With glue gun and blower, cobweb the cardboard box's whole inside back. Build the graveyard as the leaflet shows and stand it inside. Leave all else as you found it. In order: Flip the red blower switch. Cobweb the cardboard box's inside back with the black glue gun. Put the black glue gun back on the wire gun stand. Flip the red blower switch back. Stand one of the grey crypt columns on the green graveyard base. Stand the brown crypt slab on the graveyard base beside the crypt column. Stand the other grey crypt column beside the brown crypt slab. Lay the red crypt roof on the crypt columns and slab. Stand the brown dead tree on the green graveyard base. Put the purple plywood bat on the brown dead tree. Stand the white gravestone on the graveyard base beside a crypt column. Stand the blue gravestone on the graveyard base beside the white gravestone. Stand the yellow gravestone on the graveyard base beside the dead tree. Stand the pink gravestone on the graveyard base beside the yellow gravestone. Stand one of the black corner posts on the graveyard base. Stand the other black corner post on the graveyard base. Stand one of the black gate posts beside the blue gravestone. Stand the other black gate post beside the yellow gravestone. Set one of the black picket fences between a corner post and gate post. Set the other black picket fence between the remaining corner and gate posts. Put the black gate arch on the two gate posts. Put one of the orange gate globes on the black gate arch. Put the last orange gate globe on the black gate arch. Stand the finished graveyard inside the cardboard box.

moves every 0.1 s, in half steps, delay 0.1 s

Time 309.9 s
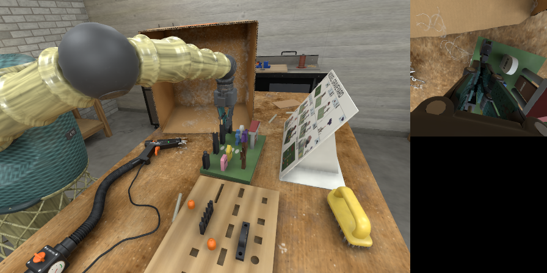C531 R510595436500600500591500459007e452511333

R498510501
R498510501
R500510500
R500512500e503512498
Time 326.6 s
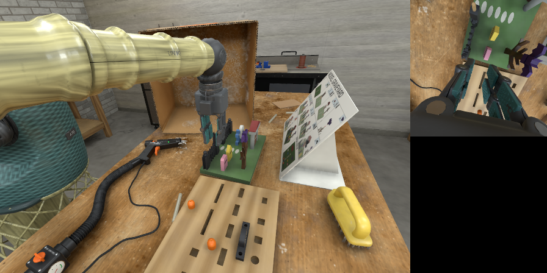C531 R497577377500600501592500461030e427504282

R521528396499496498500e463530442
R521526396500496500500e463528445
R521524396498496501503e464526450
R522524397497496500500e467528454
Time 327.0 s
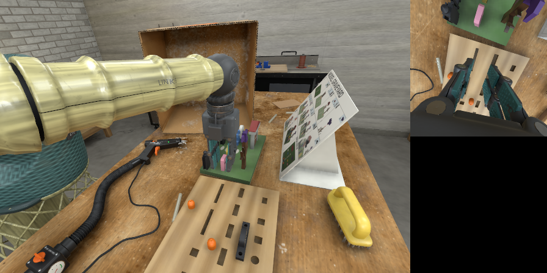C531 R501583354500600501593500464032e420510269

R520524401e467528457
R517522407499498498500e469524463
R514520416e474522469
R514516429e479518476
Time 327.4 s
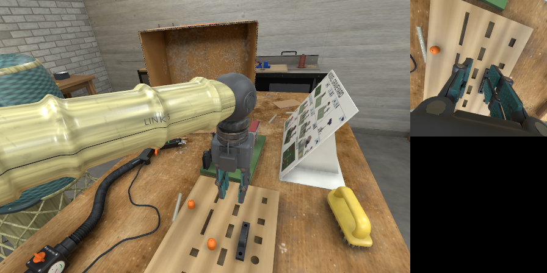C531 R506588333500600500594500466033e413516259

R512516440e484514482
R509514453e486512485
R506516462e491512489
R505518476
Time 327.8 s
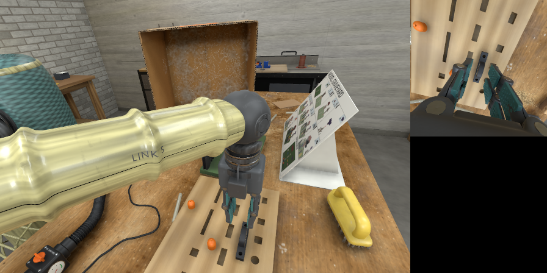C531 R508592319500600500594500466033e408520254

R502520486
R501516494
R502512499
hold
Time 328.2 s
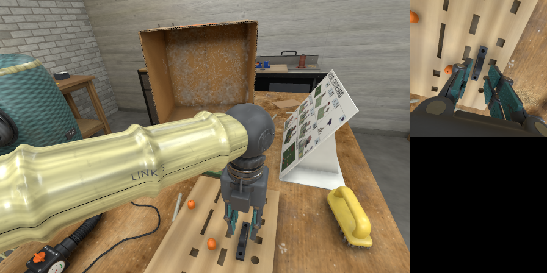C531 R509596317500600500594499466033e408521254

R498500501
hold
hold
R500510503
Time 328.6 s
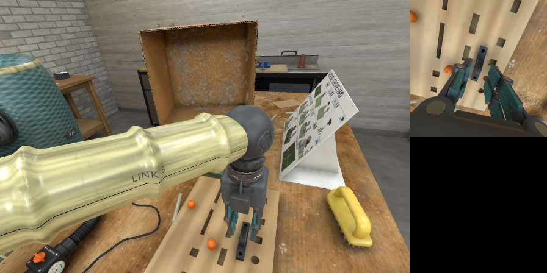C531 R509596317501600500594499466033e408522254

R500520503500498500500
R500532503
R501538502
R500534500e508518501
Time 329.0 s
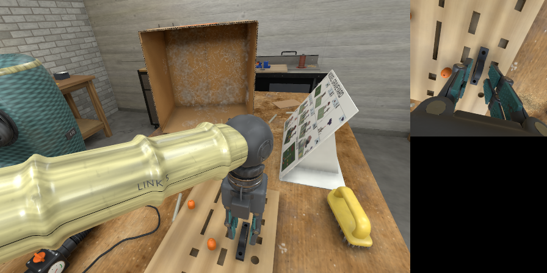C531 R509602318500600500594499467033e409523254

R498524501
R498514501
R498502501500500500500
hold
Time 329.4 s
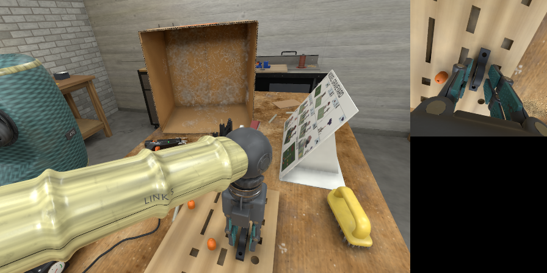C531 R509607317500600500594500467033e409525254

R500498503500500500474
hold
hold
hold
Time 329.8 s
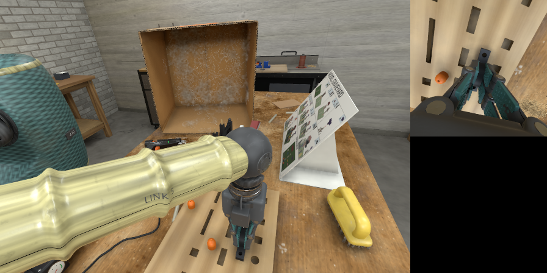C531 R509606318500600500594500467011e409525254

hold
hold
R500488500
R500476500
R498458501
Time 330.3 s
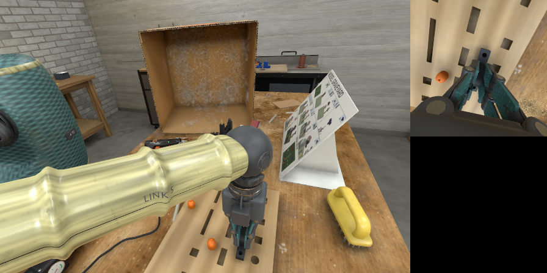C531 R509605317500600500594500467011e409525254

R500442503
R499426506e495476504
R500420513e495478504
R497426532e505474514
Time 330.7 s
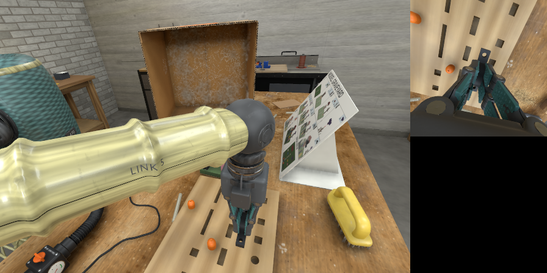C531 R509592318500600500594500467011e408520254

R497436552498502501500e514470522
R496448576498504501500e524468532
R493458593e532470538
R492462602500502500500
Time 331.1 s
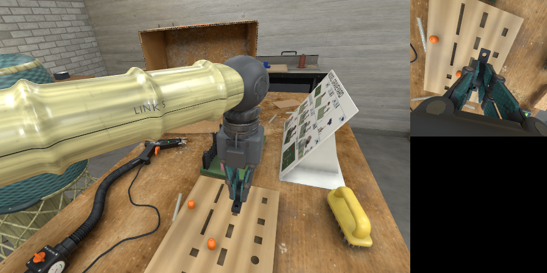C531 R508578333500600499594500465011e412513261

R492464604
R492464604503504500500e535470549
R492464604e536474550
R492464602500504500500e535470556
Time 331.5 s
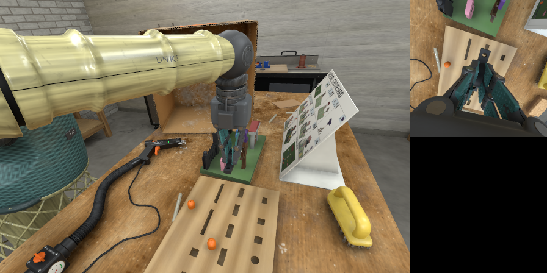C531 R506570356500600500593500463011e420506272

R494462603e535466562
R492462604500502500500e533468563
R492462604501504502500e532470564
R491464603e531472567
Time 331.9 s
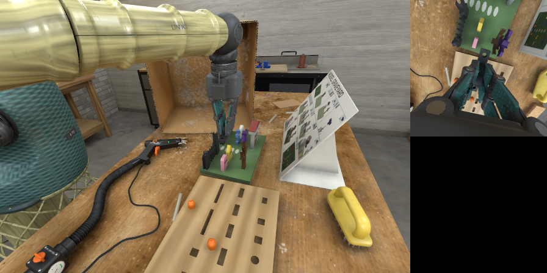C531 R504563375500600499592500461011e426500282

R492466602502502499500e528472566
R493466596502502499500e526474566
R492468592500502500500e523476566
R492472582500502500500e521480560
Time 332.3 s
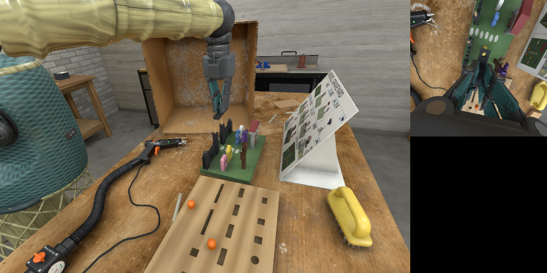C531 R503556396500600500591500460011e432494297

R495476572e516482553
R495478559e513486546
R496484551e509490538
R496496538e509496528
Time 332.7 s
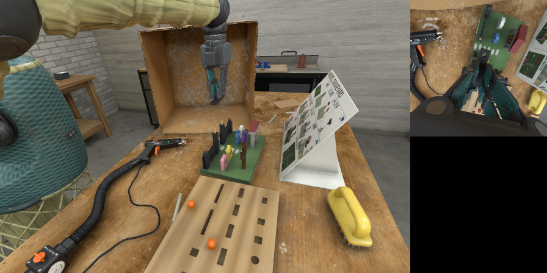C531 R501551411500600499591500459011e436490309

R498510527
R499526516
R500542507
R500550503e511522494
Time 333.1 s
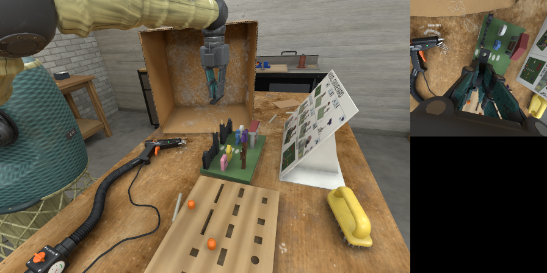C531 R501556416500600499591500459011e438491314

R498554501e512524493
R499556498e511522494
R500554500e509522495
R498550501e509520498
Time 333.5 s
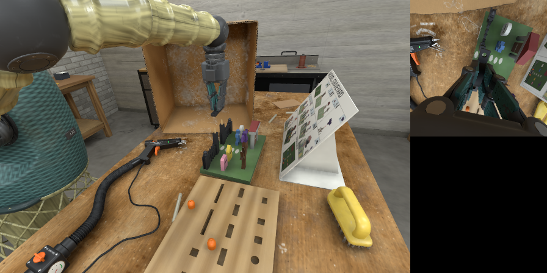C531 R501566416500600500591500459011e440494314

R498542501e508518497
R500530500
R500518500
hold
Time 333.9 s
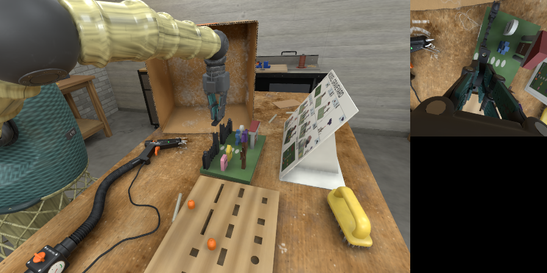C531 R501575416500600500591500459011e442499313

R498500501
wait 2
R500500500
R500504500
R500510500500502500500
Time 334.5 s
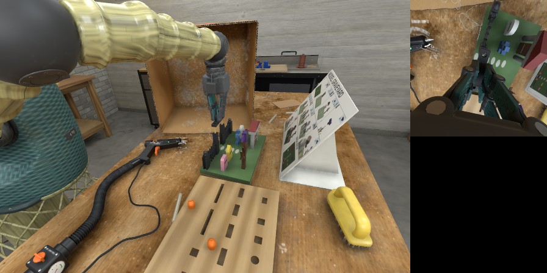C531 R501575416500600500591500459011e442499313

R501512502
R500512500
R500510500
R498510501
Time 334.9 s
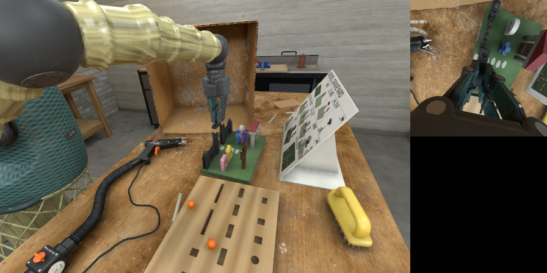C531 R501578416500600500591500458011e443499313

R498512501
R500512500
R500510500
R498510501
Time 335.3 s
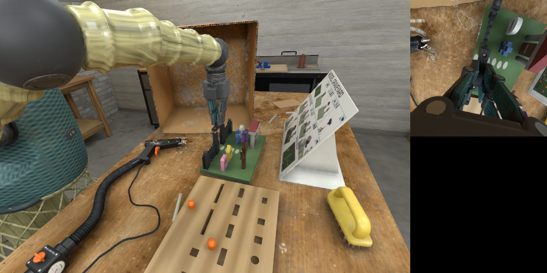C531 R501580416500600500591500458011e443500314

R498512501
R500512500
hold
R500502500
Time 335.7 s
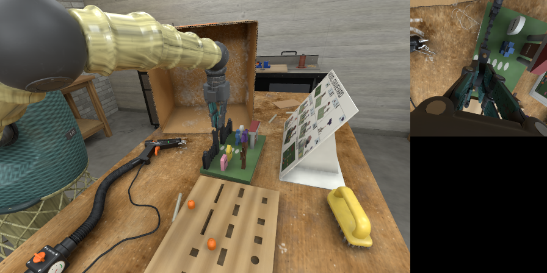C531 R501583416500600500591500458011e443501314

R498500501
hold
hold
hold
hold
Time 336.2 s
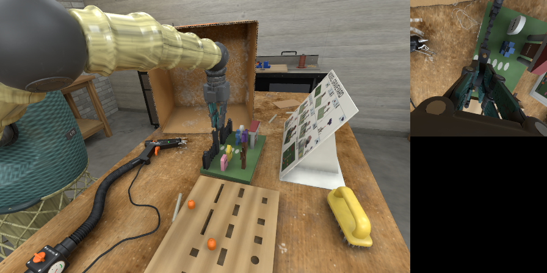C531 R501583416500600500591500458011e443501314

hold
R500500500500500500519
hold
hold
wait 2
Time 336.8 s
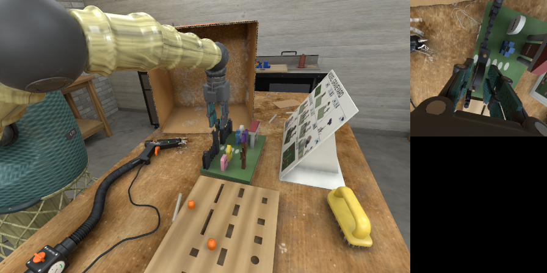C531 R501583416500600500591500458030e443501314

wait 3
R501494502
R501484502
R499468498
R496452495
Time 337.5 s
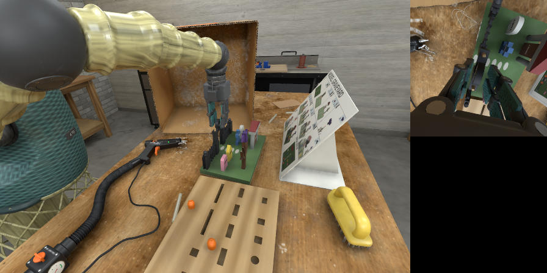C531 R501581416500600500591500458030e443500314

R492450483
R486464465e479488463
R479488443500500500503e475502441
R473512420e469508423
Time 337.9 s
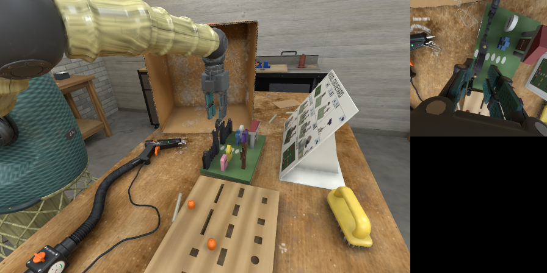C531 R500572412500600500591500458030e439496310

R467530407500500500504e463514412
R463536402e458520409
R464540401e456524410
R464540401e452526411
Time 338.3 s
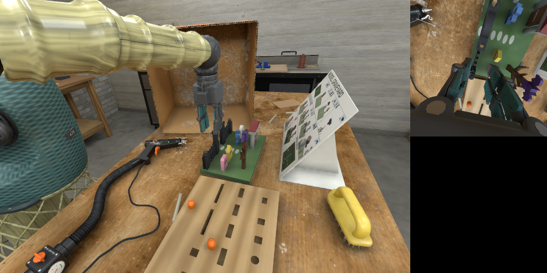C531 R492578391501600500591499458035e429500287

R464538401500500500504e447524415
R464536401e445530419
R467534407e446532423
R469534413e448530432
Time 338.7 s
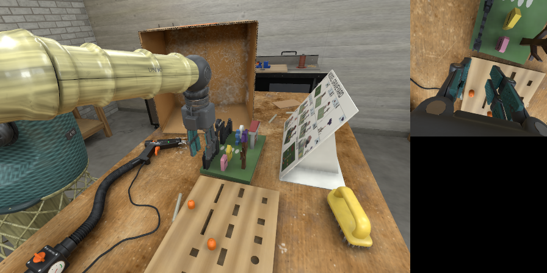C531 R486585372501600501591499458039e420505273

R470530422e451530439
R475526431
R479524443
R483522455
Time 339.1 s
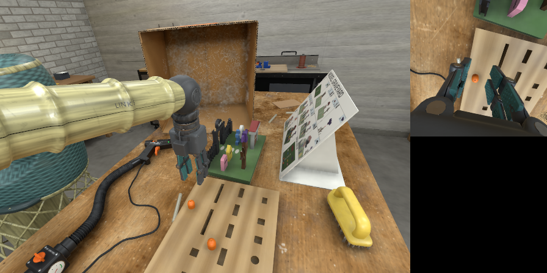C531 R479593352501600501591499458039e407512256

R487522467
R493522478
R496520488
R498516497
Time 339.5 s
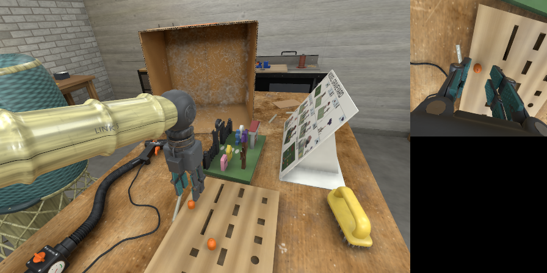C531 R477597346501600501591500458039e404515253

R498510501
R498504501
hold
hold
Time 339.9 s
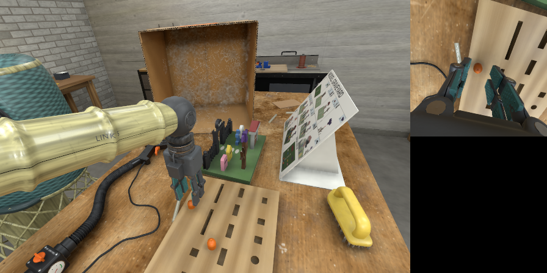C531 R477600345501600500591500458039e404516253

hold
R498508501e502510499
R498518501e504514499
R499530498
R500534500
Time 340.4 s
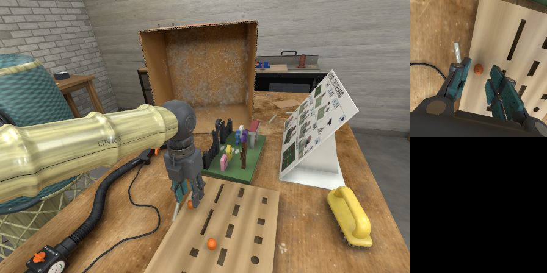C531 R476603345501600500591500458039e404517252

R498532501
R498524501
hold
R500504500
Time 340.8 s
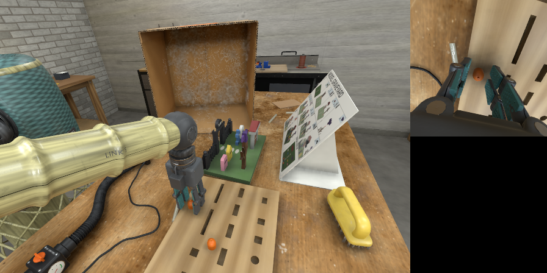C531 R476609345500600500591500458039e405519253

R500500500498500501470
hold
hold
hold
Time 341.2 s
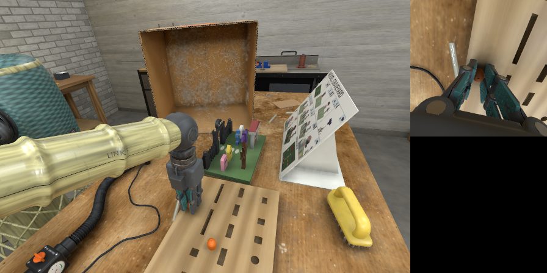C531 R476609345500600500591500458017e406519253

hold
hold
R500488503
R500476503
R504462512e500490503
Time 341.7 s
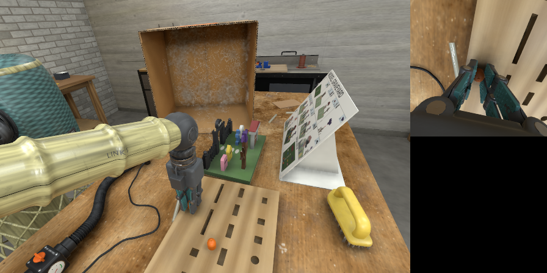C531 R476608345500600500591500458017e406518253

R508452524e509484511
R515446546e525472529
R523446566
R531452582
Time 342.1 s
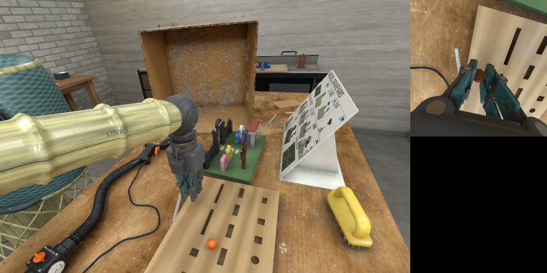C531 R479597352500600500591500458017e410512259

R533456593e558464569
R534460597e558468572
R534460597e554470574
R534458597502500499500e551472577
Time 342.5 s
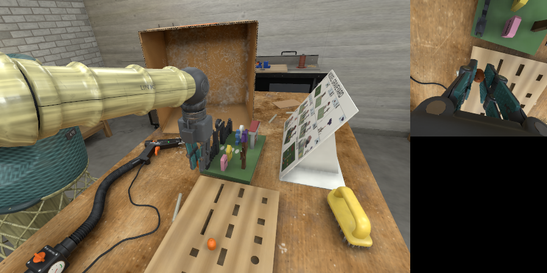C531 R485589369500600499591500458017e420506271

R534458597e548474579
R534460597e545474581
R536460596e543476586
R533462593e538480582
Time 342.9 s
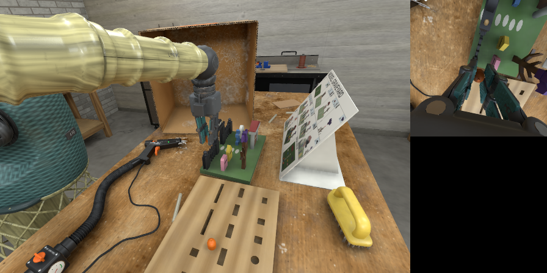C531 R492580390500600500591500458017e431500289

R531462590e534484580
R531466582e530486575
R527468575e525488569
R523472566e519492558
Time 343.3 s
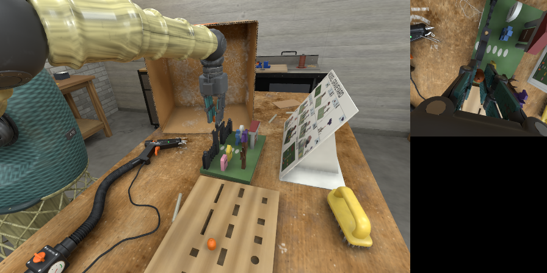C531 R500571411500600500591500458017e440496311

R519478554
R514488542
R511498534
R507514522
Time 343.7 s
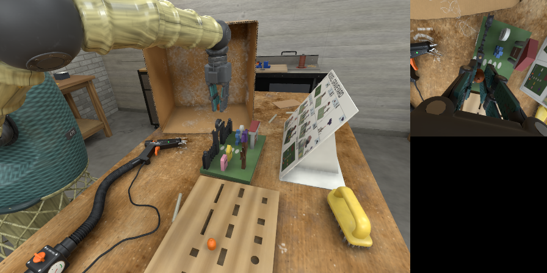C531 R504568422500600500591500458017e443495321

R505530514
R501540504e511522501
R500542500
R500530500
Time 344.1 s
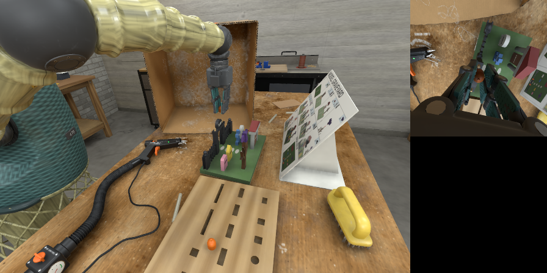C531 R505573425500600500591500458017e444497322

R500518500
hold
hold
R500500500
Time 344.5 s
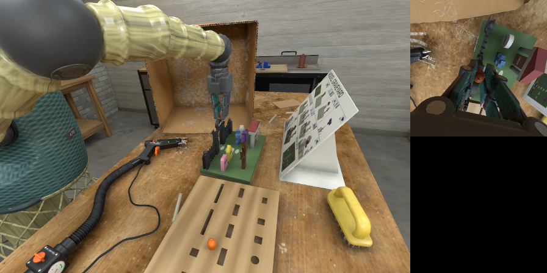C531 R505578425500600500591500458017e445499322

hold
hold
R500504500500498500500
R502508499
R502512499
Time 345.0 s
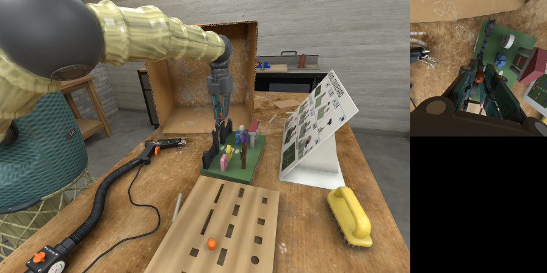C531 R505579425500600500591500459017e445499322

R500512500
R498510501
R498510501
R500510500
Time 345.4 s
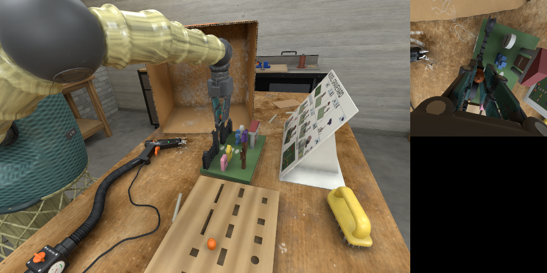C531 R505581424500600500591500459017e446500322

R500510500
R500506500
R498502501
hold
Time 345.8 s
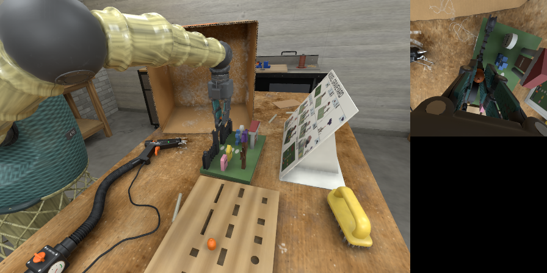C531 R505583424500600500591500459017e446501322

hold
R500500500
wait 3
R500500500500500500519
hold
hold
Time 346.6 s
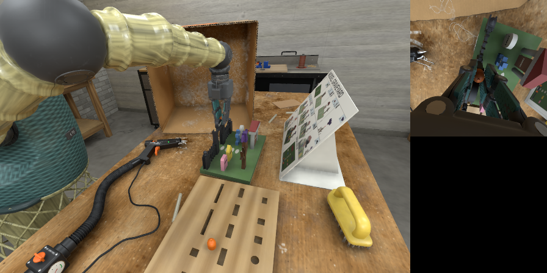C531 R505583424500600500591500459017e446501322

hold
R498498501
hold
R498494501
R500486500e499500496
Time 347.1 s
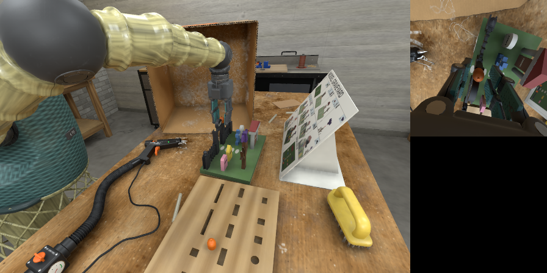C531 R505583424500600500591500459036e446501322

R500468500e495494494
R500450497e491484495
R497446487
R494454466
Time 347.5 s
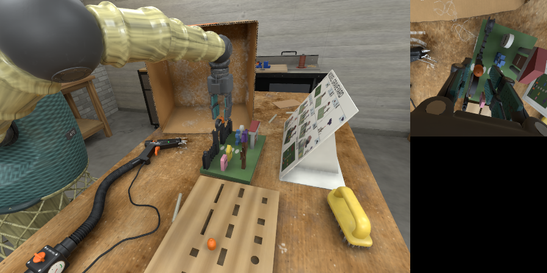C531 R505575424500600500591500459036e444498320

R492476443
R489498420e475504428
R487516404e471514414
R485524395e466516410
